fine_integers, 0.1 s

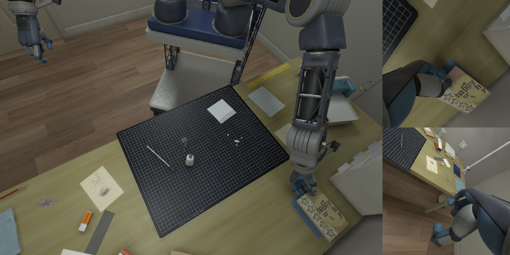R 639 -400 213, 0 0 -100, 94 34 0, 30, tips 13 10 91, 13 68 91, 5 36 62, -8 34 55. L 803 520 60, 63 70 -33, 24 24 94, 0, tips 16 -49 98, 18 -58 106, 4 -59 105, -10 -60 102. Camera 1008 152 666, -47 -9 -88, -26 97 5
63893,-39974,21300,-17999,-25694,-25,2989,1291,986,9087,1283,6831,9150,543,3638,6241,-831,3356,5529,80283,51965,5986,8328,21235,15087,0,1607,-4929,9754,1780,-5756,10609,350,-5870,10520,-1044,-6031,10224

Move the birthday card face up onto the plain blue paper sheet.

63894,-39971,21297,-17998,-25691,-34,2995,1256,959,9122,1272,6814,9145,543,3639,6252,-834,3365,5480,80334,51943,5298,8501,21793,14556,20,1646,-5183,9644,1772,-5544,10575,348,-5844,10513,-1046,-6014,10221
